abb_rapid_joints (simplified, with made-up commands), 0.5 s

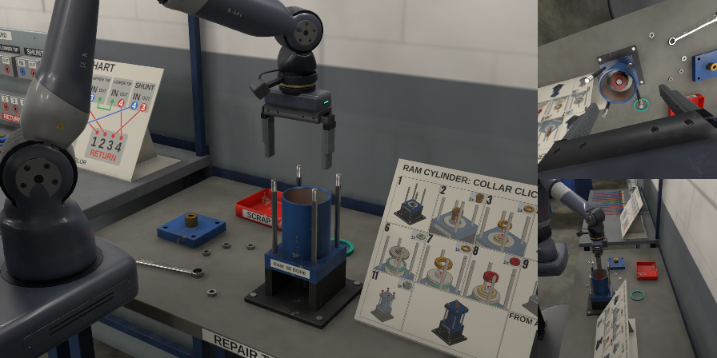R joints 37 26 85 0 68 -37, 410 -261 279, 1 0 -100, -1 100 0, 109. Torso joints 561. Base. Camera -528 -850 665, 77 53 -36, 57 -82 -2
MoveAbsJ [36.9,26.5,85.4,0.4,68.0,-37.4], v10, fine, tool0;
g_MoveTo 109.4;
Set_torso [561.2];
Set_base [0.0,0.0,0.0];

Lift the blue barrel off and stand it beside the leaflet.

MoveAbsJ [39.3,31.0,87.0,0.1,61.8,-39.7], v100, fine, tool0;
Set_base [0.0,0.1,0.0];
